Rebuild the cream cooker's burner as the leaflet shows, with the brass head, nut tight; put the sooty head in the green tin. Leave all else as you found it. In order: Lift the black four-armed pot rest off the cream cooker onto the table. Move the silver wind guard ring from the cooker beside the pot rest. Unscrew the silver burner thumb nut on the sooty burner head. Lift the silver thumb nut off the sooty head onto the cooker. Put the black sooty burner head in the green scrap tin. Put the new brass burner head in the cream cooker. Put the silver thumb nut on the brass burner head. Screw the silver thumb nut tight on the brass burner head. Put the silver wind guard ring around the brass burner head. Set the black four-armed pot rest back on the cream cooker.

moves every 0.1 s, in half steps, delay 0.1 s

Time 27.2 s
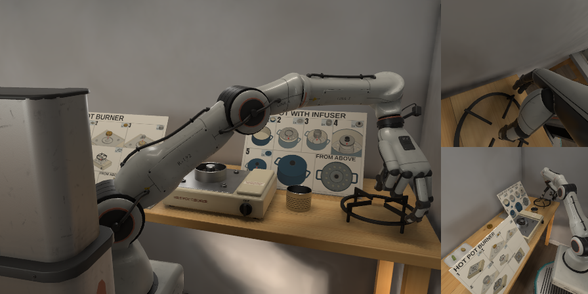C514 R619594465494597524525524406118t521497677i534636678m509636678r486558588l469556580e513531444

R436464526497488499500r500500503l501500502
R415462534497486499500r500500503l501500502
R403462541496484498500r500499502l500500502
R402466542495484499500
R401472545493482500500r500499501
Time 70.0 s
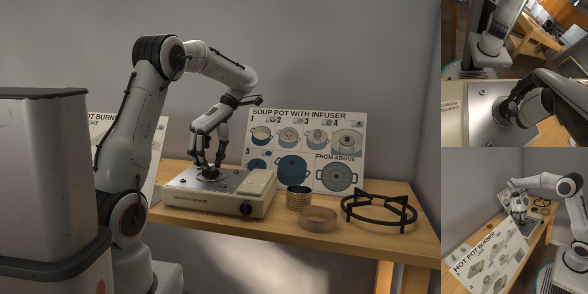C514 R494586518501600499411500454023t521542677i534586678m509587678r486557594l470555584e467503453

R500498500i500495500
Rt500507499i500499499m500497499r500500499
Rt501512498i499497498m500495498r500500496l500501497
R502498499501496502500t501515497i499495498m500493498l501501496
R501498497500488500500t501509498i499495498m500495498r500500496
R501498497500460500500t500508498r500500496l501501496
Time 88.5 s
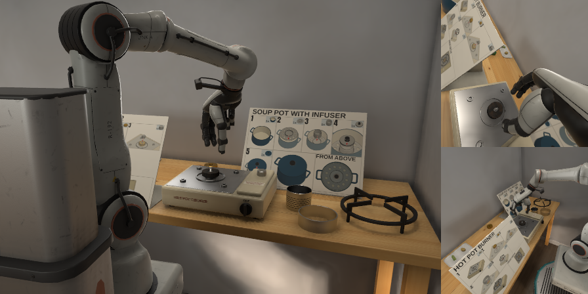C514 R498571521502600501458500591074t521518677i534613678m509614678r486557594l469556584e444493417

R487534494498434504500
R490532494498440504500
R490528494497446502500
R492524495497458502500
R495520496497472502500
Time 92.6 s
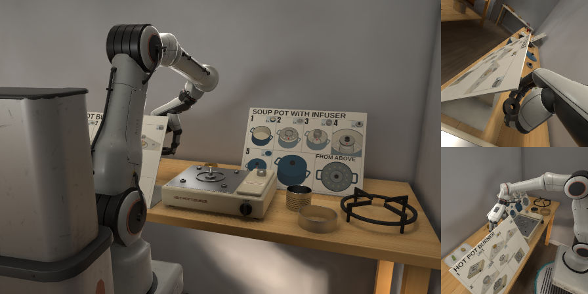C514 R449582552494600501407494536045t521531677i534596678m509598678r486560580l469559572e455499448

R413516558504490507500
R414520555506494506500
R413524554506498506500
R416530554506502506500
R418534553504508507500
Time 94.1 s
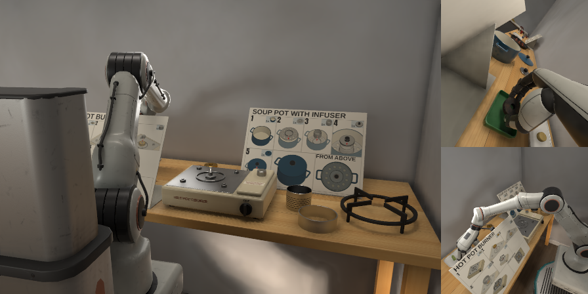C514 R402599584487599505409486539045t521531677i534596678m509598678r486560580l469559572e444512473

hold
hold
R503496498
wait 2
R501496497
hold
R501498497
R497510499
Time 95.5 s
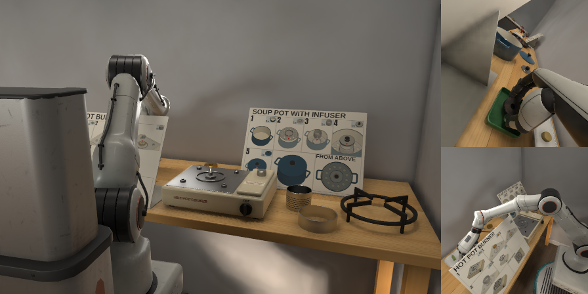C514 R402606585487599505409486539045t521531677i534596678m509598678r486560580l469559572e444514475

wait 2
R501500497
R501504497
R501508497
R503508498
R503506498
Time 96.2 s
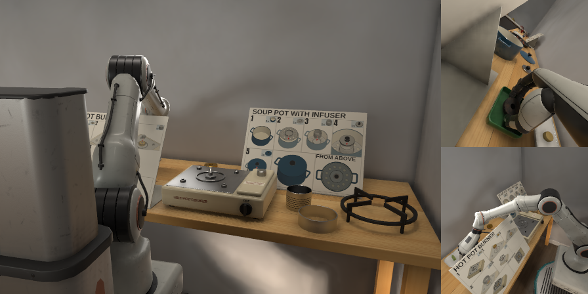C514 R401607585487599505409486539045t521531677i534596678m509598678r486560580l469559572e444514475

R502504499
R501504497
R501502497
R501496497
hold
hold
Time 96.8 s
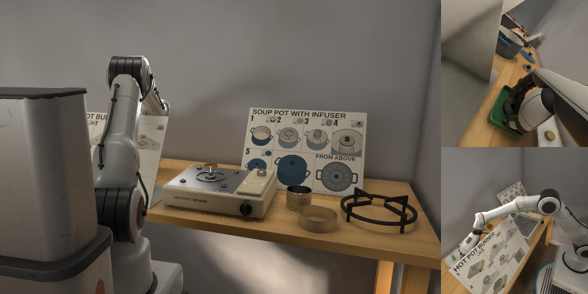C514 R402608584487599505409486539045t521531676i534596678m509598678r486560580l469559572e444515476

R502498499
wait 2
Rt501510498i499495499m500496499
R501496497t500501500i500499500m500499500
Rt500499500i500501500m500501500
Rt500499500i500502500m500502500
R502492499t500499500i500502500m500502500
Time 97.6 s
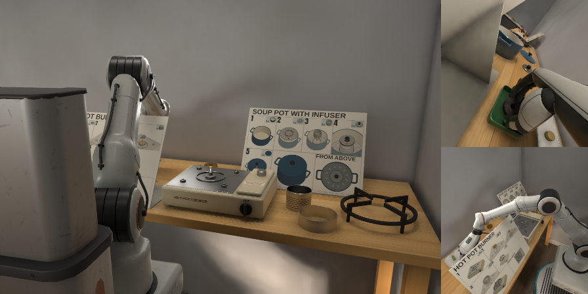C514 R401608584487599505409486539048t521529677i534598679m509599678r486560580l469559572e444515476

R502486499t500501500i500500499m500499500
R502476499t500496500i500507500m500505500r500498503l500499502
R502468499500502500500t500491500i500513500m500511500r500497509l501497508
R506460503500510500500t500486500i500517500m500516500r500500507l500499506
R515458510500520500500t501483500i500517500m500517500r500499504l500499503
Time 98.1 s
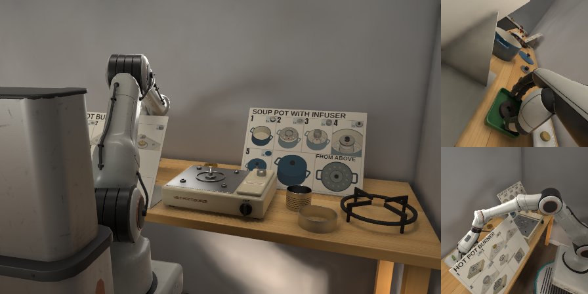C514 R402603585487599506410486540064t521523677i534608678m509608678r486558586l469557577e444514475

R532454523499538498500t501483500i500516500m500517500r500500503l501498504
R548450534499554498500t500482500i500516500m500517500
R557450538499562498500t500483500i500516500m500517500r500500503l501499505
R561454533500562496500t500486500i500514500m500514500r500500503
R563458528500558496500t500493500
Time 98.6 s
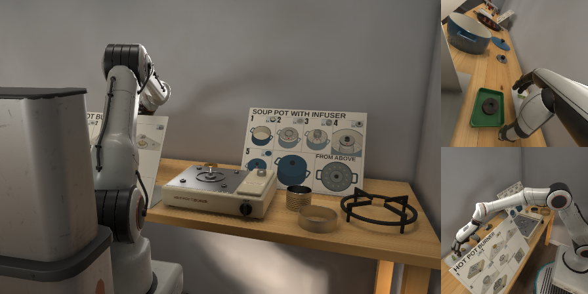C514 R413591593491599508435488575120t521495677i534636679m509636678r486558591l470555583e444508467

R565460524500554496500r500499502
R570466517500550496500
R574470512500550496500
R576478504498550497500
R580482497498550497500
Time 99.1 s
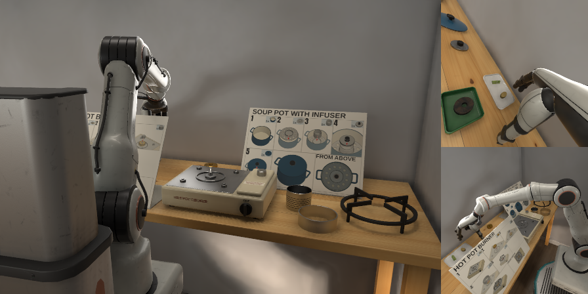C514 R432583598497600509479491597130t521491677i534642678m509642678r486557593l470555584e445504460

R578490491496550498500
R575494486495552496500
R572504481495554496500
R570508477495556496500
R572514476496562498500
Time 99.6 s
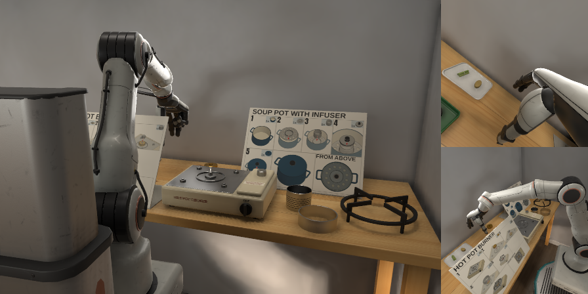C514 R452582595500600506528495596130t521491677i534642678m509642678r486557593l470555584e446502456

R575518477496568498500
R574524480494570497500
R574530487494570497500
R573536501495570499500
R574542515496570500500
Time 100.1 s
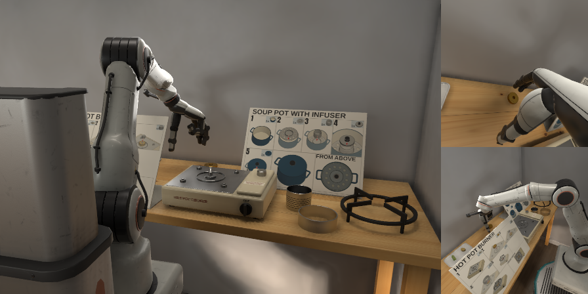C514 R471588590500600503580498560130t521491677i534642678m509642678r486557593l470555584e446504461

R568544532496560500500
R558544540496550500500
R542536536496536498500
R527528526499522498500
R513514511
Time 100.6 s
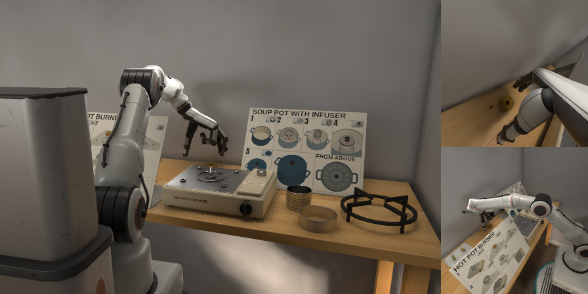C514 R486598599499600500598501517130t521491677i534642678m509642678r486557593l470555584e448523484

R505504501499502498500
hold
hold
hold
R501498497
R501498497
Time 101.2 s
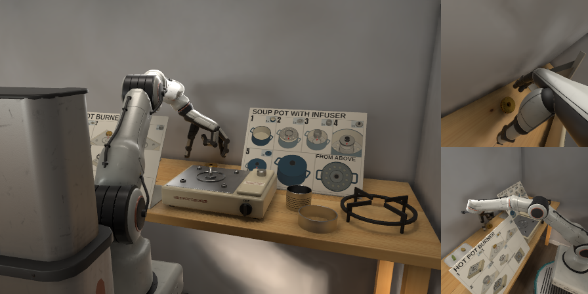C514 R487599600500600500599500515130t521491677i534642678m509642678r486557593l470555584e449527487

R499506494
R497516490
R497528490
R498536492t500502500i500499500m500498500
R500536496t500507500i500493500m500493500
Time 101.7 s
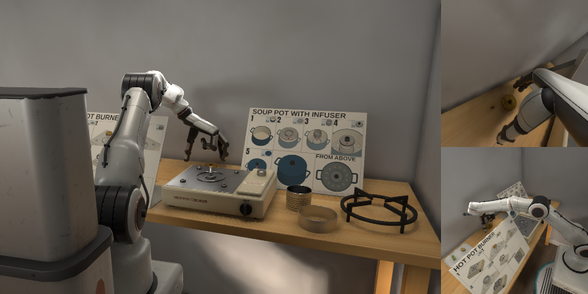C514 R487604599500600500599500515130t521491677i534642678m509642678r486557593l470555584e448526486

R501528497t500511500i500490500m500489500
R501516497t500510499i500490499m500489499
Rt500509499i500491499m500489499
Rt500510500i500490500m500488500
Rt500512500i500495500m500488500
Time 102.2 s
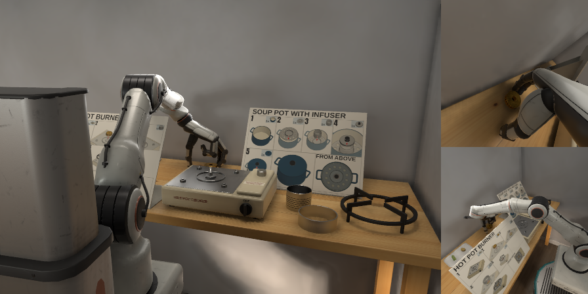C514 R487610598500600500599500515100t521506676i534627678m509626677r486557593l470555584e448526487

Rt500512500i500502500m500488500
Rt500510500m500493500
Rt500502500i500499500m501500500
Rt500501500i500493500m500499500
Rt500507499i499490500m500495499r500501496l500501497
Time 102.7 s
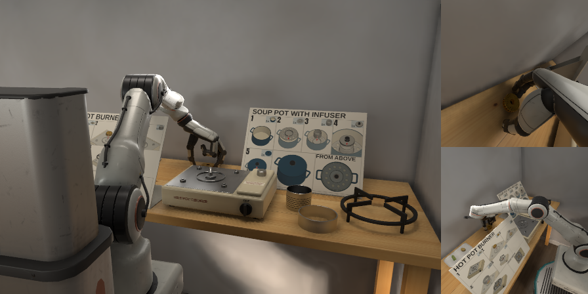C514 R487610598500600500599500515080t521519677i534625678m509615678r486557593l470555584e448526487

Rt501515499i499489500m500491499r500500496l501501496
R501500497r500500496
R501502497t501511499i500494500m500494499r499500496l501501496
R502506499t500509498i500495499m500495498r499500496
Rt500515497i500488499m499488498r500501496l500501497
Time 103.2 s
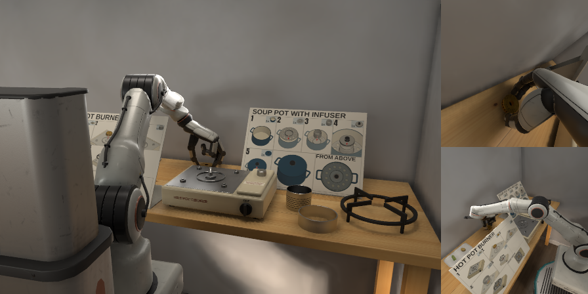C514 R487610598500600500599500515052t523535675i533611678m509605677r486557587l470557579e448526487

Ri500489499m500488499r500501496l500501497
R501500497t501514497i499490499m500488499r500501496l500501497
Rt501517497i499491499m500488498r500501496l500501497
Ri499491499l500501497
Rt501518496r499502498l500501498
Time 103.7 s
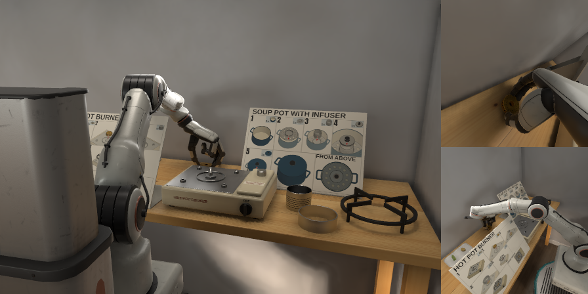C514 R487610599500600500599500515047t522536675i533606678m509602677r486558581l469558574e449527487

hold
hold
R499490494r500502499
R500478488
R504464467
R506458443
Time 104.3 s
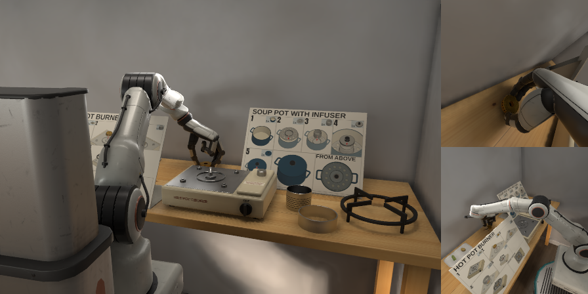C514 R487608597500600500599500515047t523536676i534606678m509602678r486561579l469559572e448525486

R507454422
R509452409500498500500
R512450402
R511452401498502501500
R509456402498504501500
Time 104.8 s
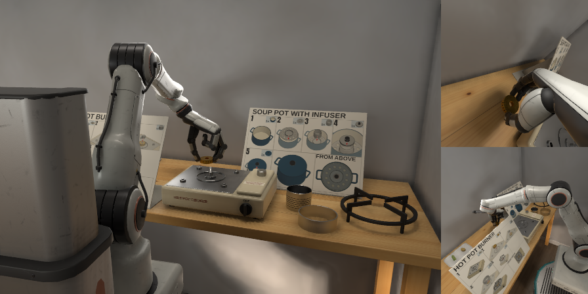C514 R489596574500600501599500516047t523536676i534606678m509602678r486561579l469559572e448507466

R508456403497506499500
R509456402497508499500
R509458402496510500500
R511464401497508502500
R510470399498506501500
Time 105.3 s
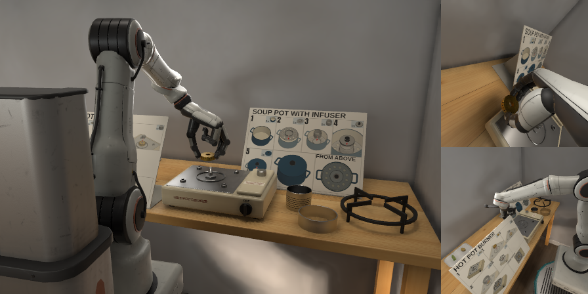C514 R491585548500600501599500510047t523536676i534606678m509601678r486561579l469559572e447496441

R511476396497504499500
R510482399496504500500
R508490412496504500500
R507496429
R505504453
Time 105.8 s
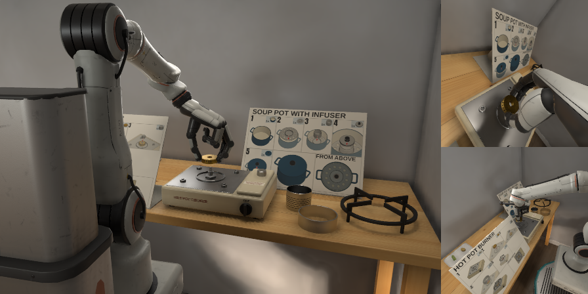C514 R493581522500600501600500507047t523536676i534606678m509601678r486561579l469559572e445493417

R504512472
hold
hold
hold
hold
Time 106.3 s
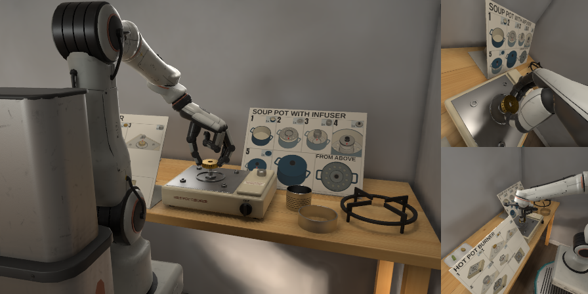C514 R493582517500600500600500506047t523536676i534606678m509601678r486561579l469559572e444493411

hold
hold
hold
R500500500
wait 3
R500502500
R501506502
R501508502
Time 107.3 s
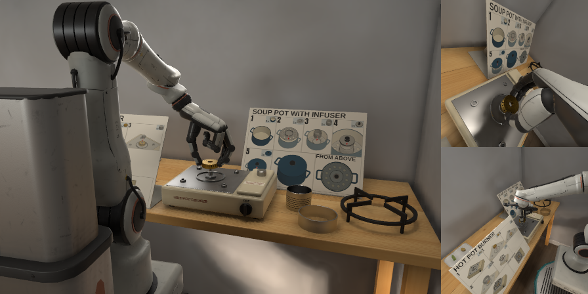C514 R493583517500600500600500506047t523536676i534606678m509601678r486561579l469559572e444493412

R502508499
R502508499
R502508499
R499508498
R499508498
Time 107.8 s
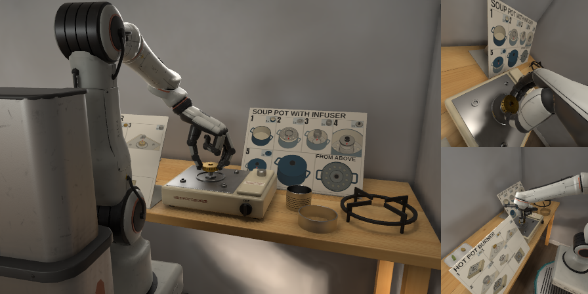C514 R493585518500600500600500507047t523536676i534606678m509601678r486561579l469559572e444493413

R500508500
R502508499
R501508497
R499508498
R500508500
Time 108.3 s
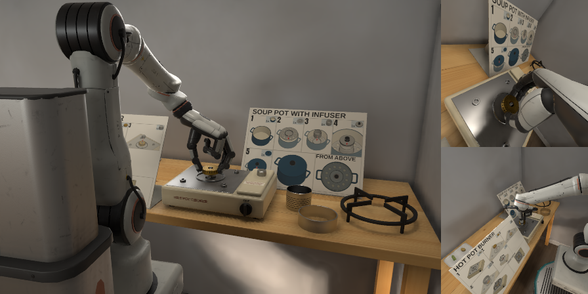C514 R493588518500600500600500507047t523536676i534606678m509601678r486561579l469559572e444493413

R500508500
R502508499
hold
R501502497
R499504498
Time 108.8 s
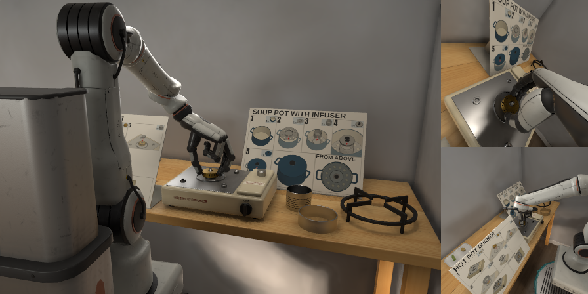C514 R493590518500600500600500507047t523535676i534605678m509601678r486561579l469559572e444493414

hold
R502498499
Rt501518496i498491499m500488497
hold
hold
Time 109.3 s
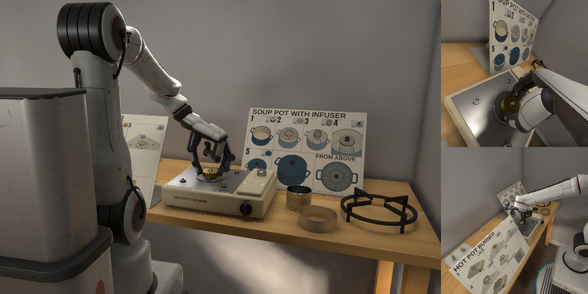C514 R493590518500600500600500506047t523535676i533606678m509601678r486561579l469559572e444493414

hold
hold
R499498498t500511498i499495499m500493498
Rt500502500i500499500m500499500
Rt500499500i500501500m500501500
R500498500t500499500i500502500m500502500
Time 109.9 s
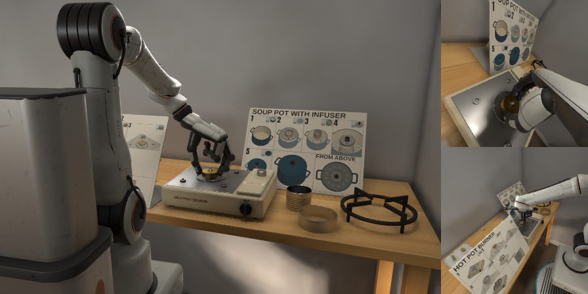C514 R493590518500600500600500506048t523534676i533606678m509601678r486561579l469559572e444493414

R500494500t500499500i500502500m500502500
R500490500t500498500i500503500m500502500
R500480500t499491500i500507500m500507500r500498503l501498503
R502470499t499486500i500510500m500511500r500499505l501496504
R512468497500502500500t499488500i500506500r500496506l501498507
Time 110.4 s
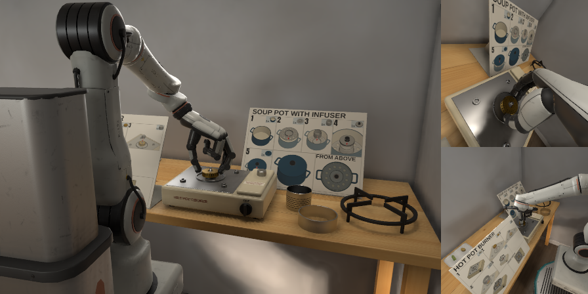C514 R493588518500600500600500507057t523530676i533611678m509606678r486561580l469559573e444493413

R530470496t499505500i501495500m500495500r500498511l501499510
R558476496500502500500t499514500i501489500m500488500
R583476495i500488500m500488500r500500506
R599480495500504500500t500509500i500488500l500500501
R605482494502506499500t500501500i500494500m500495500
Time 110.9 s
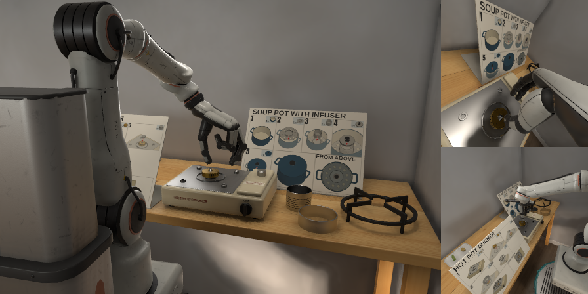C514 R505581517500600500600500505051t521532676i534606678m509603678r486557593l470556585e444493414

R604490495t500501500i500494500m500495500
R596494494501504497500t500499500m500499500
R579498495t501508499i499494499m500497499r500500498l501500498
R558504496t500499500i500498500m500499500r500500501l501500500
R531514498t500507499i500495499m500495499r500500499l500500498
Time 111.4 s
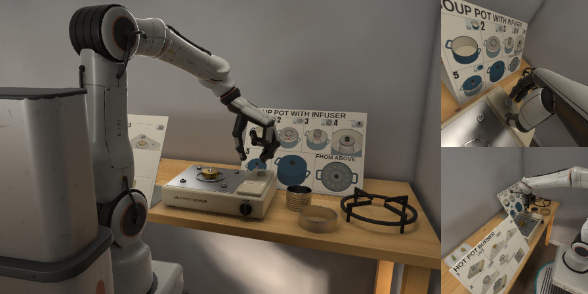C514 R530578515498600500600502502040t522536676i533596678m509597678r486557593l470556584e448493422

R512522500t499498500i500501500m500500501r500500501l500500501
R502516499m500501500
Rt500497501
Rm500501500
hold
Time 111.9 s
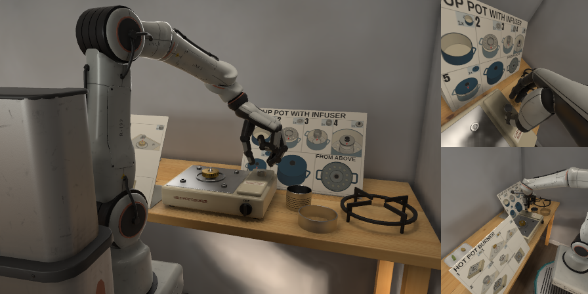C514 R535582515499600500600501502038t521537676i533595678m509596678r486557594l470556585e449493424

hold
R499486491
R500470484500502500500
R500448472
R500434465500502500500
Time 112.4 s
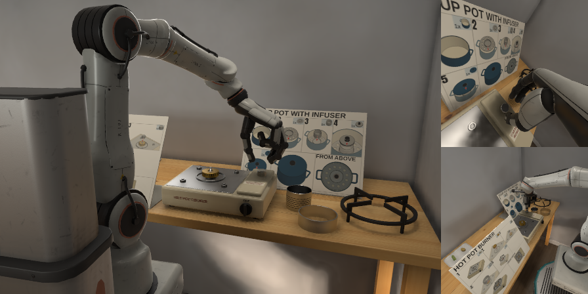C514 R535577513500600500600500501038t521537677i533596678m509596678r486557594l470556585e448493422

R502434464
R501446469
R499468479500498500500
R500488488
R500498496498498501500
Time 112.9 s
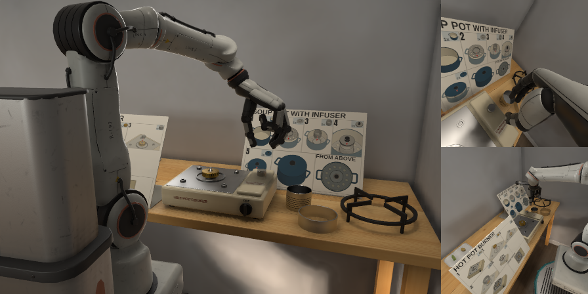C514 R535564505500600501600500501038t521537677i533596678m509596678r486557594l470556585e443493415

hold
hold
hold
hold
R502510508
R503522517
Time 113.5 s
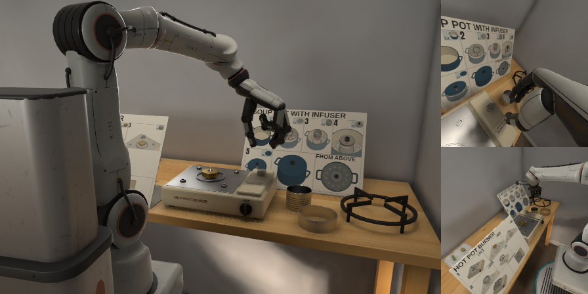C514 R535564505500600500600500501038t521537677i533596678m509596678r486557594l470556585e443493415

R503538528
R504550535
R504554535
R502548527
R501538513
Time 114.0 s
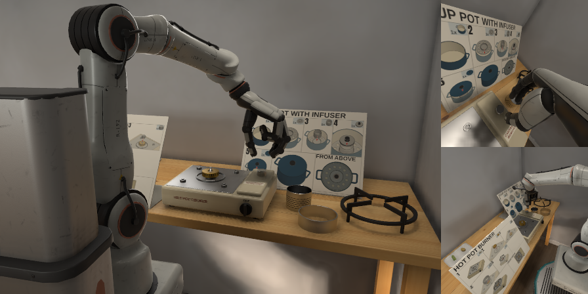C514 R536575513500600500600500501038t521537677i533596678m509596678r486557594l470556585e448493422

R502530503
R501516497
R499504498
hold
hold
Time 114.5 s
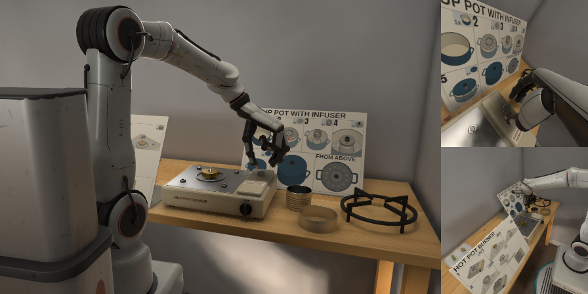C514 R536582514500600500600500502038t521537677i533596678m509596678r486557594l470556585e449493424

hold
R499512498
R499526498499500498500t500503500i500498500m500497500
R499536498t500506500i500496500m500495500
R499532498i500496500m500495500
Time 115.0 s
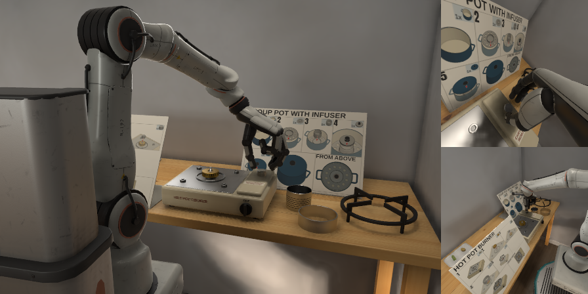C514 R536586514500600500600500502035t522538677i533595678m509595678r486557594l470556585e450493425

R499522498t500505500i500495500m500495500
R499508498t500499500i500495500m500495500
Ri500495500m500495500
Ri500495500m500495500
Ri500495500m500495500
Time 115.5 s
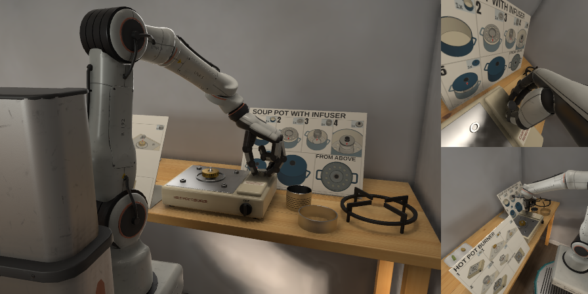C514 R536590514500600500600500502025t521541677i533587678m509586678r486557594l470556585e450493426

Ri501500500m500495500
Ri500501500m500495500
Rt500504499i500498499m500499499
Rt500509498i499495499m500498498r500500498l500500498
Rt500510498i499494499m500498498r500500496l501500496
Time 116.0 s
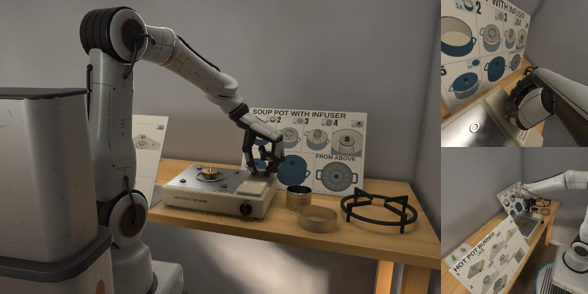C514 R536590514500600500600500502022t522540677i534585678m509582678r486557594l470556585e450493426

Ri499496499r500500496
Rt501509498i499495498m500496498r500500496l501501496
Rt501510498r500500496l501501496
Rr500500496
Rr500501496l500501497
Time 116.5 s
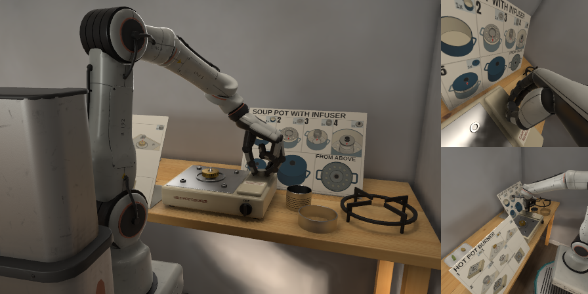C514 R536590514500600500600500502020t521542677i533584678m509582677r486557587l470557578e450493426

Rt501511498r500501496l500501497
Ri499494499r499501496l500501497
Rt501511497m500495498r499501497l500501497
Rr499502498
R499498498t501511497i499493498r500502498l500501498
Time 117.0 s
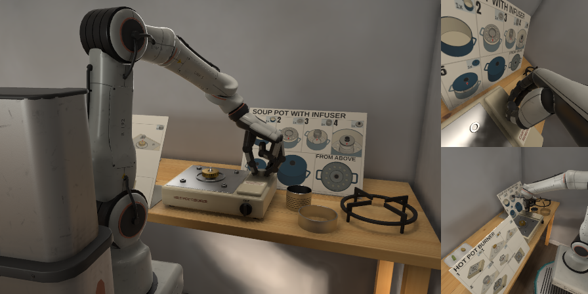C514 R536590514500600500600500502020t521542677i534584678m509582677r486558581l470558574e450493426

R497490499
R491480501500498500500t501512497r500502499
R472476503500492500500r499502499
R449478504500488500500
R426478504500482500500i499493497m499494498
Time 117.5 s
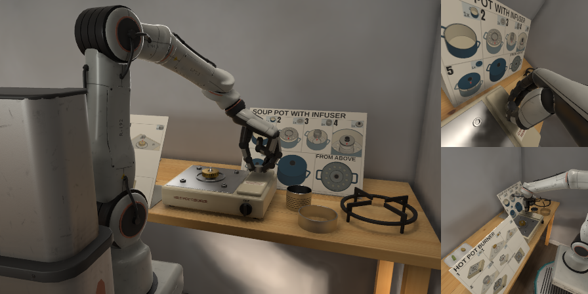C514 R532586515501600500600499505020t521543676i534584678m509582677r486561580l469559572e449493424

R411476506501478502500t501513497i499492497
R403476509501476502500
R403482509499476503500
R409486507499478503500
R420490506499480503500
